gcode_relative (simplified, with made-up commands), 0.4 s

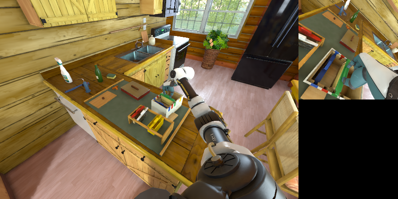R 518 -554 996, -5 -2 -100, 99 16 -5, 19, tips 15 23 124, 15 70 125, 6 45 63, -10 43 56, -22 42 51. Base. Head -36 40. Camera 65 -57 1518, 61 -45 -65, -59 -81 0

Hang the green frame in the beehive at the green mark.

G91 G1 X1.4 Y1.7 Z-6.5 A0.4 B-0.3 C0.0 S4.5
